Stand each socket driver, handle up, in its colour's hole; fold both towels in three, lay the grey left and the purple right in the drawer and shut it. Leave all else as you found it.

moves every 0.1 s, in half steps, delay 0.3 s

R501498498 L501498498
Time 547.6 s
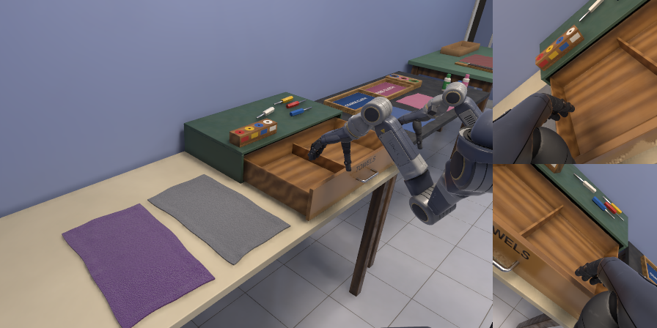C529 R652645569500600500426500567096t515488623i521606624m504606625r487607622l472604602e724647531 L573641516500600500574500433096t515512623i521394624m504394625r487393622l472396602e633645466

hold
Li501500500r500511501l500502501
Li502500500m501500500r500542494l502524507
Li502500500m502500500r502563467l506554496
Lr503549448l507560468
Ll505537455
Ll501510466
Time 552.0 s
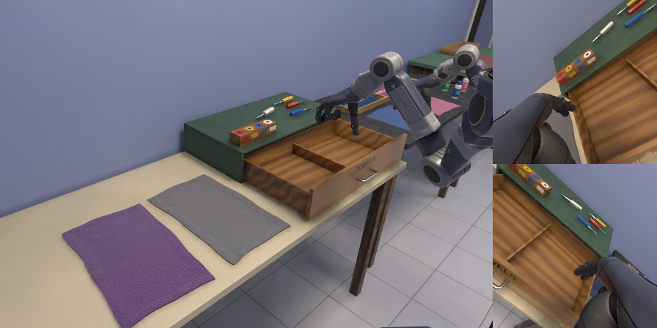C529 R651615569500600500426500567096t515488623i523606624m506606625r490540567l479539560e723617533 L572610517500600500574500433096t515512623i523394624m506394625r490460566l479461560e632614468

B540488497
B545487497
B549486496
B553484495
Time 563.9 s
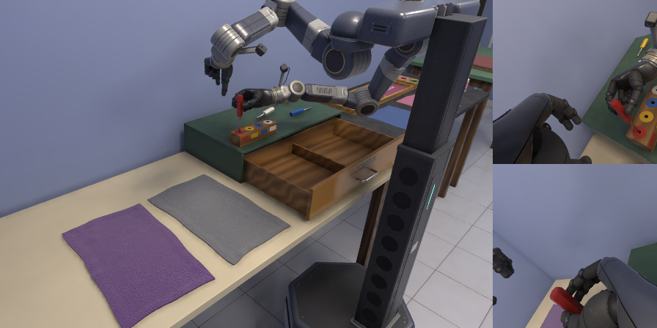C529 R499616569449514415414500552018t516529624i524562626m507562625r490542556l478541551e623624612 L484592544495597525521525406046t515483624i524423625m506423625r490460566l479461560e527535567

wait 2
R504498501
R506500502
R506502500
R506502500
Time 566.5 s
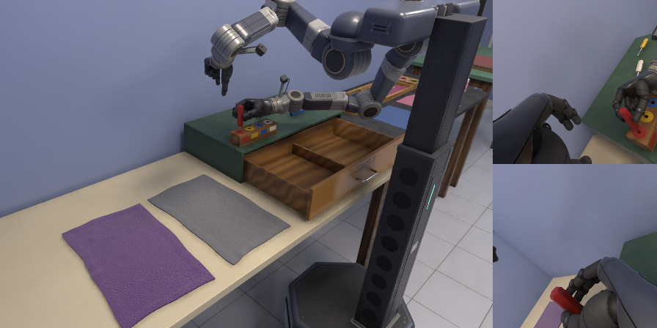C529 R499626570449513415414500552018t517529624i524562626m507562625r490542556l478541551e626626609 L484592544495597525521525406046t515483624i524422625m506423625r490460566l479461560e527535567

R502498499
hold
hold
hold
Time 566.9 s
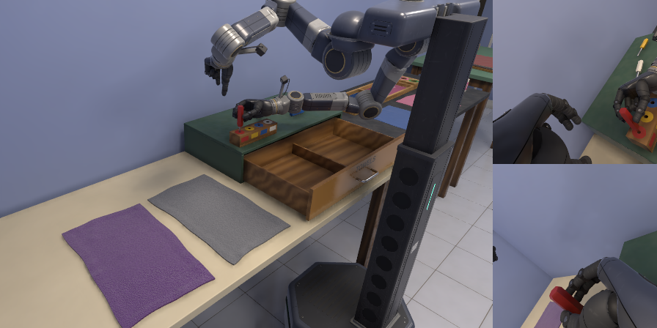C529 R500626570449513415414500552018t517529625i525562626m507562625r490542556l478541551e626626609 L484592544495597525521526406046t515483624i524422625m506423625r490460566l479461560e527535567

hold
hold
Rt500511497i499494498m499495498 L489496503504510501500e487488486
Rt500504499i499498499m500498499 L478496506508522502500e475476470
Rt500499500i500501500m500501500 L475496508508524502500e474480468
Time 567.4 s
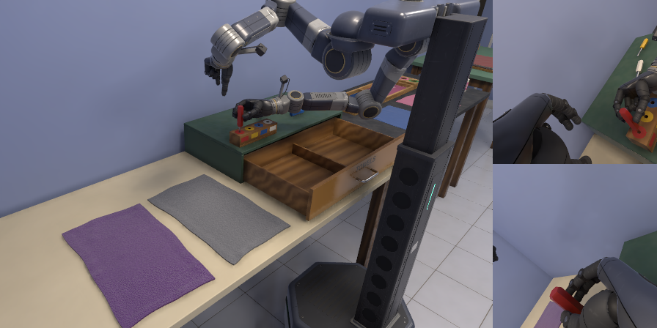C529 R500625570449514415414500552018t516529625i524562626m507562625r490542556l478541551e626626609 L484592544495597525520525405046t515483624i524422625m506423625r490460566l479461560e527535567

R503498503t500498500i500502500m500502500 L478496506506520502500e479484471
R514488518t500497500i500503500m500503500 L489496503504512501500e488490484
R525474536t500496500i500504500m500504500 Le495496495
R535464551502500499500t499490500i500511500m500511500r500498503l501498502
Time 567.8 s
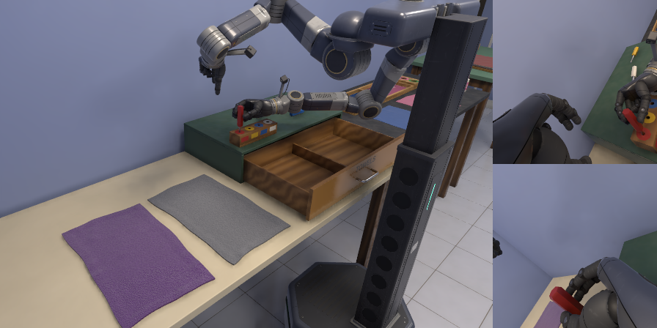C529 R500626570449514415414500552022t516527625i524564626m506564625r490542556l478541551e626626609 L479591546499595530505530405046t515483624i524422625m506423625r490460566l479461560e522530560

R542464564505500497500i500512500m500512500r500498506l500498505
R545474577510502493500m500508500r500498506l500499504
R547486586518502486500i499503500r500500503l500500502
R548498590524502482500r500500502l501500502
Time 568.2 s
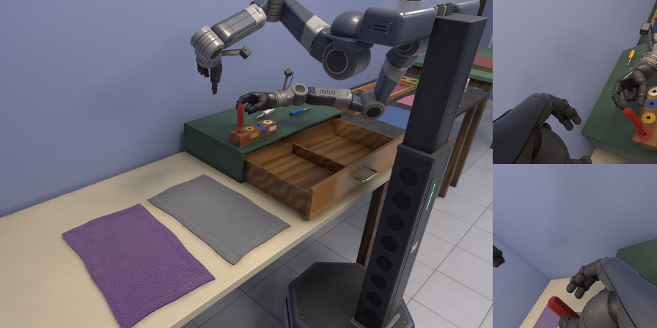C529 R506620581448516416415500552040t516519625i524574626m507574625r490540559l478540553e632627611 L478591546499595531503531405046t515483624i524423625m506423625r490460566l479461560e521530560

R547504592527504478500r500500502e521486537
R546506594529504477500e519480545
R546506594529504479500r500500502l500500502e517478544
R545506591529504479500r500500502e515476544
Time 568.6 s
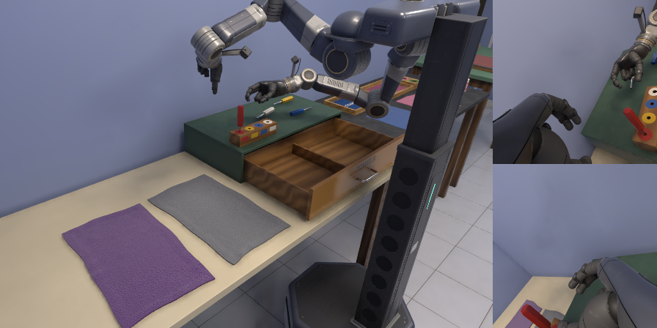C529 R516620601449536422417502555046t515516625i524577626m507577625r490540563l479539557e638625616 L478591546499595531503531405046t515483624i524422625m506423625r490460566l479461560e521530559

R545508591529504477500l500500502e512474545
R545508591529504477500e512470545
R545508591529504479500e513468543
R545506591529504479500e513468541
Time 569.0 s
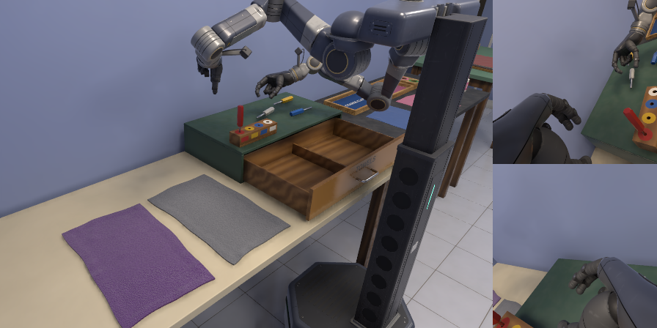C529 R527623625456563436420504559046t515516625i523577626m507577625r490540566l478539559e642621625 L478591546499595531503531405046t515483624i524422625m506423625r490460566l479461560e521530559

R545508591529504479500e512466541
R544508589529504479500
R544508589529506479500
R544508589529506479500
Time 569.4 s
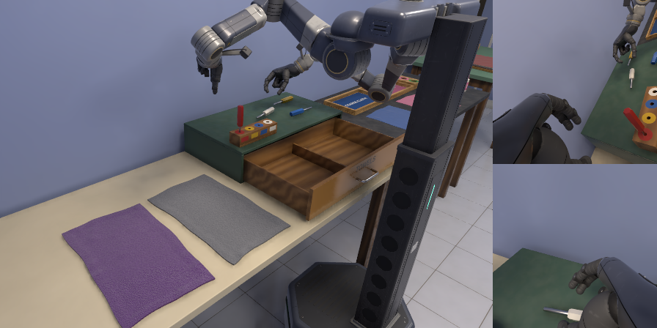C529 R536625643464579451422503562046t515516625i523577626m507577625r490540566l478539559e646614633 L478591546499595531503531405046t515483624i524422625m506423625r490460566l479461560e521530560

R543510591529506477500e508464531
R543510591527504476500e508462531
R542512587527504478500e508470525
R536524572523504484500e506484514
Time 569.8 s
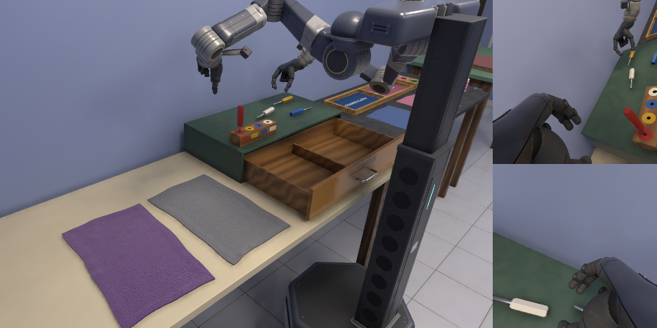C529 R546628664477593471425502566046t515516625i523577626m507577625r490540566l478539559e648607640 L478591546499595531503531405046t515483624i524423625m506423625r490460566l479461560e521530560

R528534556518504486500
R516538531513502491500
R507534510
R502520499
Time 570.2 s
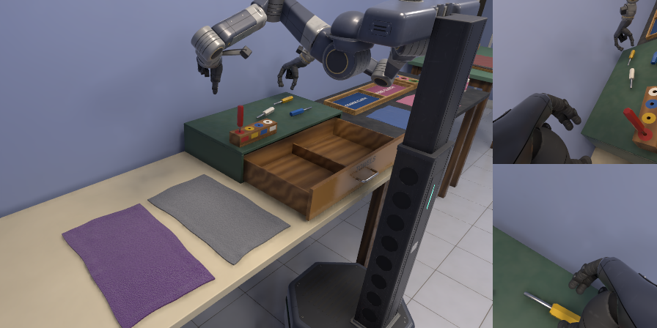C529 R554634682490599487427501568046t515516625i523577626m507577625r490540566l478539559e650603643 L478591546499595531503531405046t515483624i524422625m506423625r490460566l479461560e521530560

R501506498
hold
hold
hold
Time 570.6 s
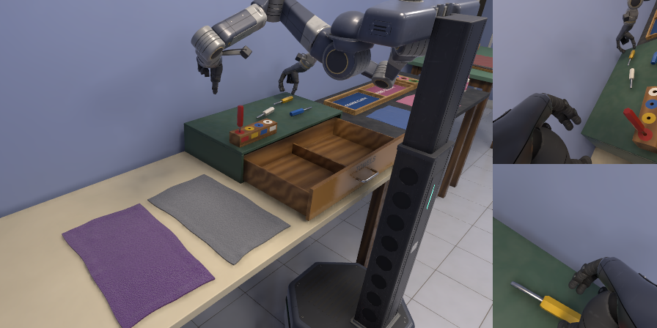C529 R555639684491599490427500569046t515516625i523577626m507577625r490540566l478539559e650605642 L478591546499595531503531405046t515483624i524423625m506423625r490460566l479461560e521530560

hold
hold
R499498498
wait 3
R501520496t500506500i500494500m500495500
R499542496499502502500
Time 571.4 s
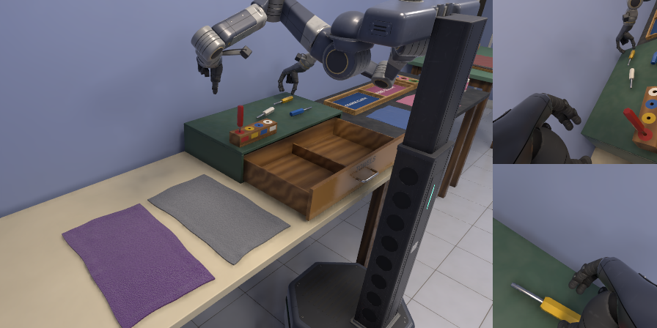C529 R554638684491599490427500569046t515516625i523577626m507577625r490540566l478539559e650605642 L478591546499595531503531405046t515483624i524422625m506423625r490460566l479461560e521530560

R499546498t500505500i500494500m500495500
R499536498t500505500i500494500m500495500
R501522498t500505500i500494500m500495500
Rt500505500i500493500m500494500
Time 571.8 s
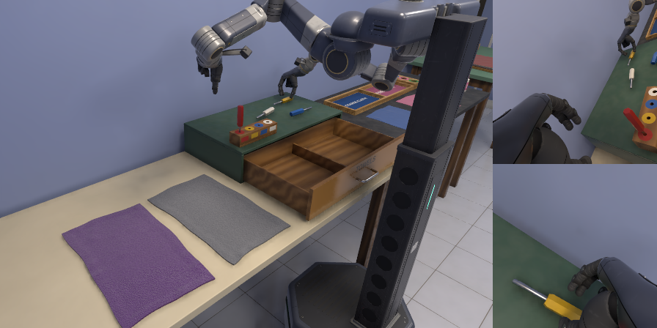C529 R554645683490599490428500569035t515522625i523571626m507572625r490540566l478539559e649608640 L478591546499595531503531405046t515483624i524422625m506423625r490460566l479461560e521530560

Rt500505500i500493500m500494500
Rt500505500i500493500m500494500
Rt499501500i500498500m500494500
Rt500502499i500497499m500499499
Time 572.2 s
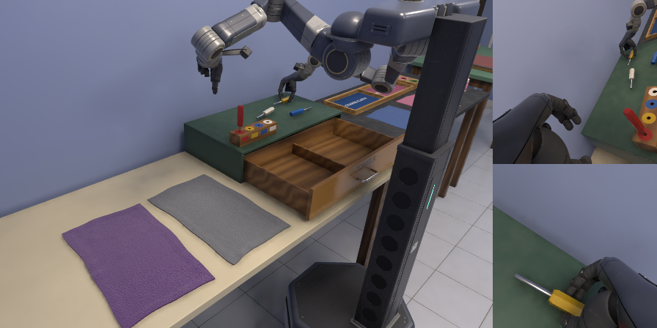C529 R554648683490599490428500569021t516527625i524563626m506564626r490540566l478539559e649609639 L478591546499595531503531405046t515483624i524423625m506423625r490460566l479461560e521530560

Rt500508498i499495498m500498498
Rt501514497i499493498m499496498r500500497l501500498
Rt502516496i499492498m499494498
Rr500500497l501500497
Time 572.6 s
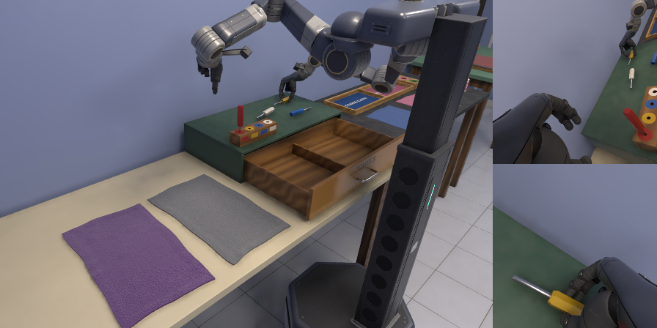C529 R554648683490599490428500569019t515527625i524561626m507562625r490540566l478539559e649609639 L478591546499595531503531405046t515483624i524423625m506423625r490460566l479461560e521530560

Rr500500497
Rl501500498
R501494498i498491497r500500497l500500498
R501474496e501484513
